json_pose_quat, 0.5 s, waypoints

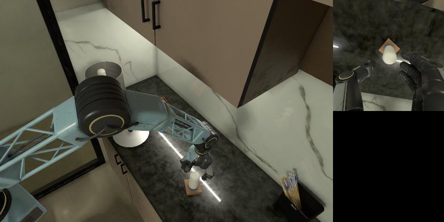R 695 -447 178, 1 0 -100, 17 99 0, 63, tips 0 -44 176, 30 42 178, 0 42 178, -30 41 178. Camera 161 -621 1141, 58 39 -72, 56 -83 1
{"arm": {"position": [0.695, -0.447, 0.178], "rotation": [0.003, 0.084, 0.996, 0.000], "gripper": 0.063, "thumb": [0.000, -0.044, 0.176], "index": [0.030, 0.042, 0.178], "middle": [0.000, 0.042, 0.178], "ring": [-0.030, 0.041, 0.178]}}

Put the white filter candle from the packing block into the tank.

{"arm": {"position": [0.694, -0.445, 0.140], "rotation": [0.003, 0.084, 0.996, -0.001]}}
